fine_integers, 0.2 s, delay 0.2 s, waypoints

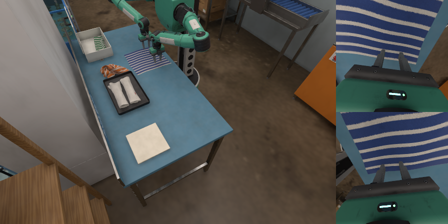R 363 80 39, 0 -1 -100, 100 1 0, 41. L 363 301 40, 0 -1 -100, -100 1 0, 40. Base. Camera 865 1416 967, -28 -53 -80, -88 48 -1
36273,8047,3888,22099,22284,-117,4058,36271,30077,3993,22121,-22250,81,4026,0,0,0

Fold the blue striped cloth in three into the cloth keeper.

36234,8043,3072,22099,22328,-91,4058,36223,30090,3214,22072,-22213,98,4026,7,-37,-3
